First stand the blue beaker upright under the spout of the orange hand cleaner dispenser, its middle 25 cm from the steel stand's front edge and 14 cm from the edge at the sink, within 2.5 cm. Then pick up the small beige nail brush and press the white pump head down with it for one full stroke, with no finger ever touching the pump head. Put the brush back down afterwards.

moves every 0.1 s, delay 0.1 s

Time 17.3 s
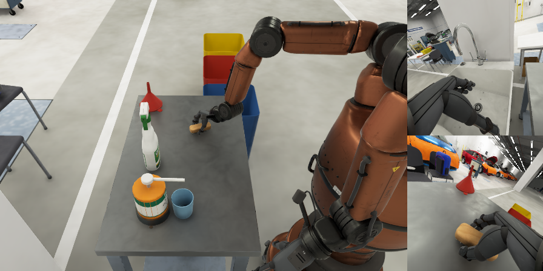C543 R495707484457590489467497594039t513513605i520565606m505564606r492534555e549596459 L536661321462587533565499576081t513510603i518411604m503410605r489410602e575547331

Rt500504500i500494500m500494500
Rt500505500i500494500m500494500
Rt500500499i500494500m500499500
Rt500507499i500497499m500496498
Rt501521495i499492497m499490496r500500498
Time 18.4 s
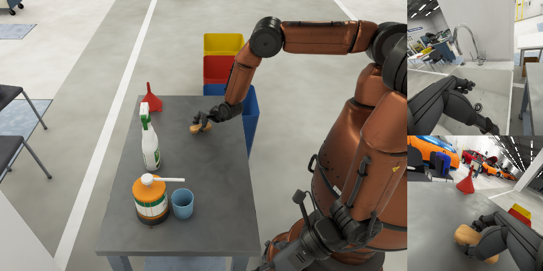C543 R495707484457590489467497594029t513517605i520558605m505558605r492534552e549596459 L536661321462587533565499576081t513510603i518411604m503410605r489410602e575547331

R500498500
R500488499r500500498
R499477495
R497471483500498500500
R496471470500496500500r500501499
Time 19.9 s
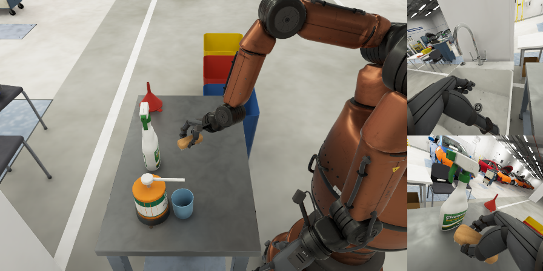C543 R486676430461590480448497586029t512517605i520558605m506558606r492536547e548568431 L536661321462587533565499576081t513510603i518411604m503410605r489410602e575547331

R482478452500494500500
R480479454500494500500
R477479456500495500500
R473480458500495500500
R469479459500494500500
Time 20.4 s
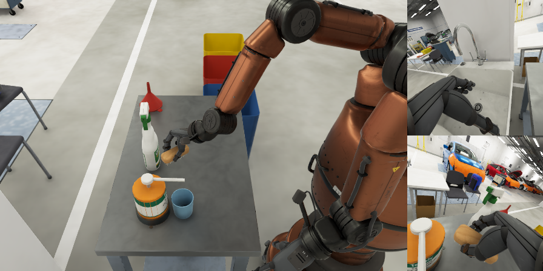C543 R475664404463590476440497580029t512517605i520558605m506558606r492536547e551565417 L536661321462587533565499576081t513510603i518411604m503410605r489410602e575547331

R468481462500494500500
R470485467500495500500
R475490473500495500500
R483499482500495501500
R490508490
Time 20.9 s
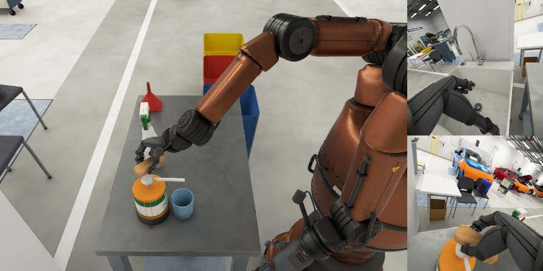C543 R459657386466590472431497573029t512517605i520558605m506558606r492536547e550576412 L536661321462587533565499576081t513510603i518411604m503410605r489410602e575547331

R496508496500498500500
Rt505534487r500501500
hold
R501499500
hold
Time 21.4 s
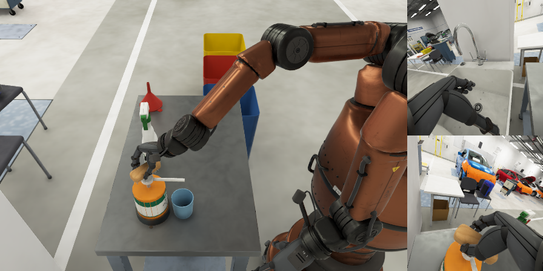C543 R458659385467590471430497572029t514517605i520558605m506558606r492537547e550579412 L536661321462587533565499576081t513510603i518411604m503410605r489410602e575547331

hold
R500506502
R499512503
R500513503
R500511501
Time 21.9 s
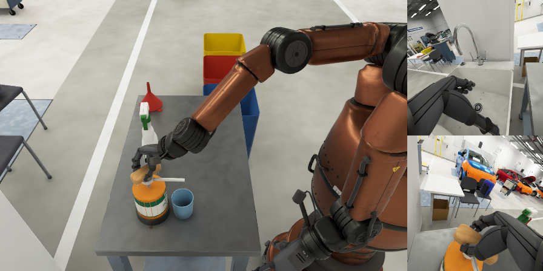C543 R458663385467590471430497572029t514517605i520558605m506558606r492537547e549582412 L536661321462587533565499576081t513510603i518411604m503410605r489410602e575547331

R501511500
R501513500
R501515500
R501516500
R501514500t501534487m499484493
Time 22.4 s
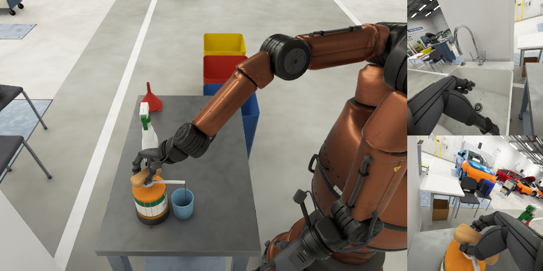C543 R458667385466589471430496572028t516517605i520558605m506557605r492537547e549586411 L536661321462587533565499576081t513510603i518411604m503410605r489410602e575547331

hold
hold
hold
hold
hold
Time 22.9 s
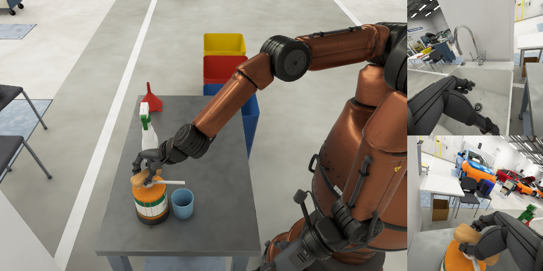C543 R458667385465589471430496572028t517516605i520558605m506557605r492537547e549587411 L536661321462587533565499576081t513510603i518411604m503410605r489410602e575547331

hold
hold
hold
hold
R501501500
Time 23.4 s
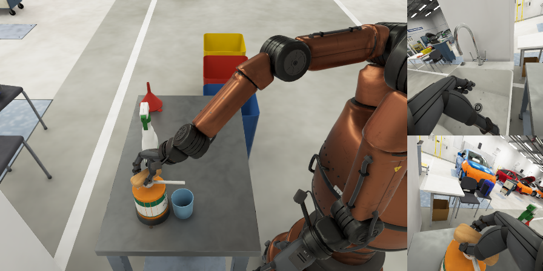C543 R458667385465589471430496572028t517516605i520558605m506557605r492537547e549587411 L536661321462587533565499576081t513510603i518411604m503410605r489410602e575547331

R502489501
R504479503
R508474508500501500500
R519483520500503500500
R529502531500505500500
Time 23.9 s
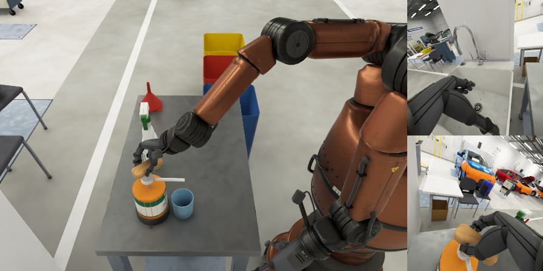C543 R460658388466590472431496572029t515516605i520558605m506557605r492537547e550576413 L536661321462587533565499576081t513510603i518411604m503410605r489410602e575547331

R533513535500506500500
R532518537500506500500
R530519538500506499500t503534487m498483493
R527519540500506499500
R524520543500506500500
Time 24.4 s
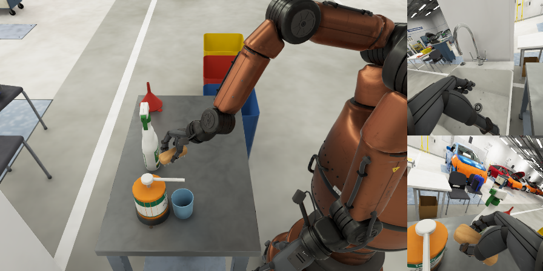C543 R477666408464590475439497579029t515516605i520558605m505557605r492537547e551565417 L536661321462587533565499576081t513510603i518411604m503410605r489410602e575547331

R520520544500506500500
R517519544500506500500
R515520545500506500500
R513520546500506500500
R511520546500506499500
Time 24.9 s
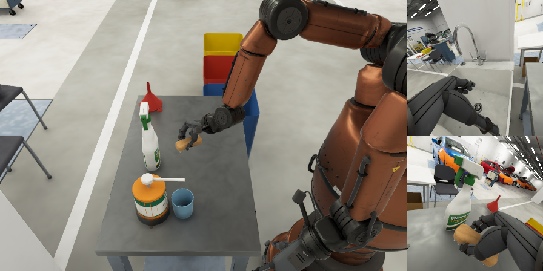C543 R487677432461590480448497585028t516516605i520558605m504557605r492537547e549568428 L536661321462587533565499576081t513510603i518411604m503410605r489410602e575547331

R509519547500506500500
R508519547500505500500
R508519547500505500500
R508519547500506500500
R508519547500506500500
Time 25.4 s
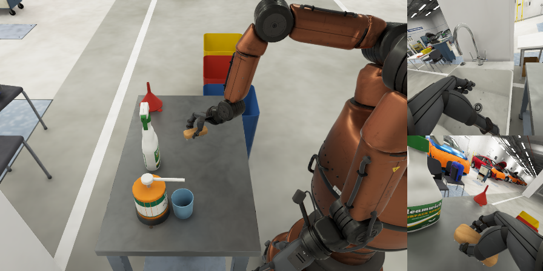C543 R491688458459590484458497590028t516516605i520558605m504557605r492537547e547576443 L536661321462587533565499576081t513510603i518411604m503410605r489410602e575547331

R507519546500505500500
R507519543500505500500
R506519538500505500500
R505520527
R503520515500502500500
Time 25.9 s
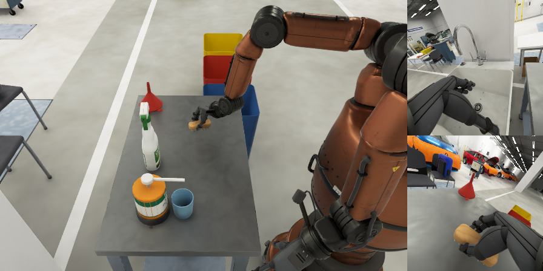C543 R495700482458590488466497594028t516516605i520558605m504557605r492537547e548589458 L536661321462587533565499576081t513510603i518411604m503410605r489410602e575547331

R502518506
R501513501
R500507499
hold
hold
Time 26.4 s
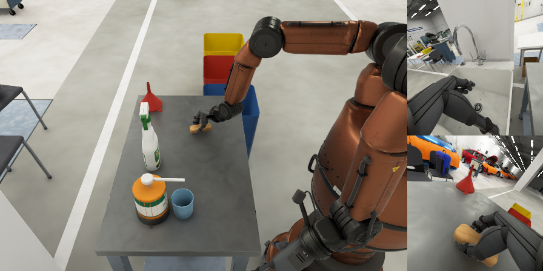C543 R495707484458590488468497595028t516516605i520558605m504557605r492537547e549595459 L536661321462587533565499576081t513510603i518411604m503410605r489410602e575547331

hold
hold
Rt501527492i498487496m501487495
Rt500509498i499495499m500495498
Rt500499500i500501500m499501500
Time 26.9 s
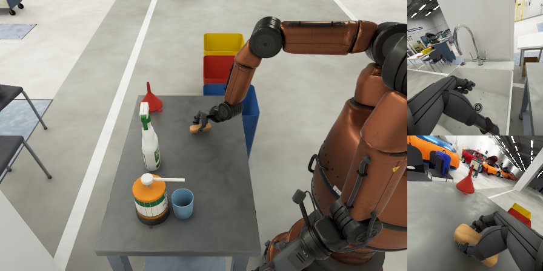C543 R495706484458590488468497595030t516516605i519558605m505557605r492537547e549595459 L536661321462587533565499576081t513510603i518411604m503410605r489410602e575547331

Rt500497500i501503500m499503500
Rt500496500i500505500m500505500
Rt499491499i500512499m501512499r500498503
Rt498494500i500508500m501510500r500498505
Rt498498500m501506500r500498506
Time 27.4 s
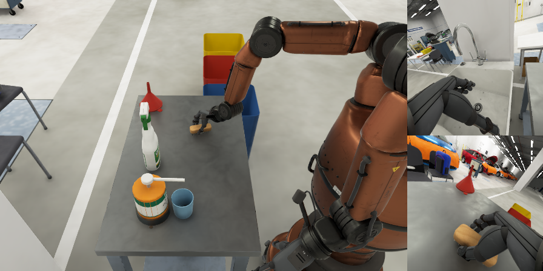C543 R495706484458590488468497595046t515508604i520568605m504566605r492535549e549595459 L536661321462587533565499576081t513510603i518411604m503410605r489410602e575547331

Rt498502500r500499505
hold
Rr500500502
hold
hold
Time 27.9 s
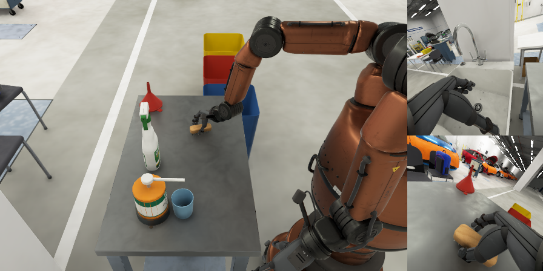C543 R495706484458590488468497595048t513509604i520570605m505569605r492534555e549595459 L536661321462587533565499576081t513510603i518411604m503410605r489410602e575547331

R506491500t500488500i500512500m500512500
R513480500t500481499i500519499m500520500
R519471500
R523466499i500508498
R522466499t500497499
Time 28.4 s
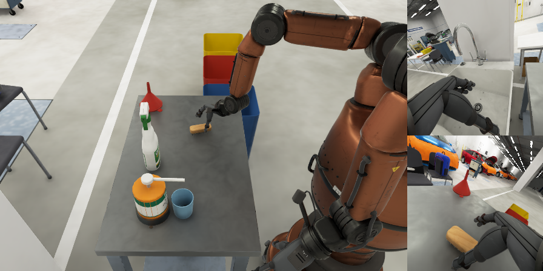C543 R501697484457590489468497595081t513491604i520588605m505588606r492534555e549587460 L536661321462587533565499576081t513510603i518411604m503410605r489410602e575547331

R520470499i500501500
R515477500
R511484500
R505491500
hold
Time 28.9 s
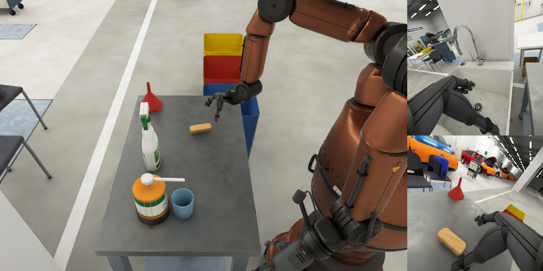C543 R510684483458590488467497595081t513490603i520589604m505589605r492534555e552571463 L536661321462587533565499576081t513510603i518411604m503410605r489410602e575547331

R500500500
hold
hold
hold
hold
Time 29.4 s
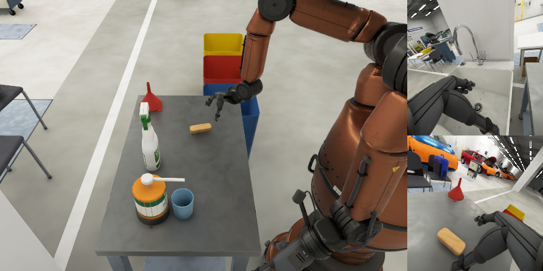C543 R510684483458590488467497594081t513489603i520589604m505589605r492534555e552570463 L536661321462587533565499576081t513510603i518411604m503410605r489410602e575547331

hold
hold
hold
hold
hold
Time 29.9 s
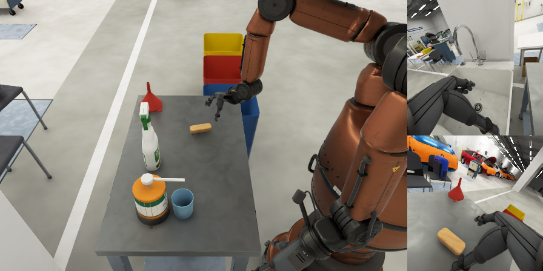C543 R510684483458590488467497594081t513489603i520589604m505589605r492534555e552570463 L536661321462587533565499576081t513510603i518411604m503410605r489410602e575547331

hold
hold
hold
hold
hold
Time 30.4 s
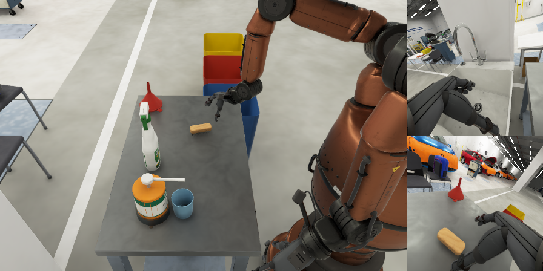C543 R510684483458590488467497594081t513489603i520589604m505589605r492534555e552570463 L536661321462587533565499576081t513510603i518411604m503410605r489410602e575547331

done
